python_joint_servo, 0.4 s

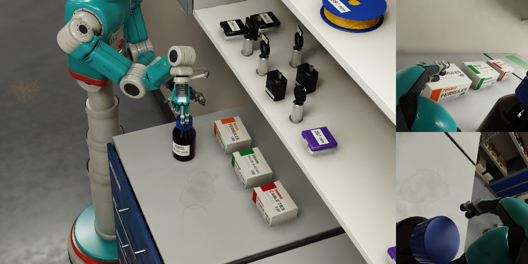R joints 51 -8 1 92 -47 -116 40, 404 -191 158, 0 0 -100, 41 -91 0, 63, tips 10 -8 81, 16 69 82, 4 70 83, -6 26 44, -14 26 39. L joints 14 -2 -44 106 -24 -42 110, 363 -102 114, 43 -87 -26, -90 -44 0, 63, tips 10 25 70, 13 -89 70, 3 -88 71, -8 -88 68, -20 -83 55. Torso joints 454. Camera 982 -1471 1362, -29 68 -67, 92 40 2
right.servo_j([0.887, -0.146, 0.025, 1.603, -0.822, -2.018, 0.697])
right.gripper.move(0.063)
right.move_thumb(0.010, -0.008, 0.081)
right.move_index(0.016, 0.069, 0.082)
right.move_middle(0.004, 0.070, 0.083)
right.move_ring(-0.006, 0.026, 0.044)
right.move_little(-0.014, 0.026, 0.039)
left.servo_j([0.245, -0.026, -0.769, 1.850, -0.423, -0.734, 1.922])
left.gripper.move(0.063)
left.move_thumb(0.010, 0.025, 0.070)
left.move_index(0.013, -0.089, 0.070)
left.move_middle(0.003, -0.088, 0.071)
left.move_ring(-0.008, -0.088, 0.068)
left.move_little(-0.020, -0.083, 0.055)
torso.move(0.454)

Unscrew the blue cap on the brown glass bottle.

right.servo_j([0.899, -0.142, 0.035, 1.578, -0.833, -2.018, 0.721])
left.servo_j([0.317, -0.021, -0.799, 1.669, -0.412, -0.601, 1.996])
left.move_index(0.014, -0.089, 0.068)
left.move_ring(-0.008, -0.088, 0.069)
left.move_little(-0.021, -0.083, 0.054)
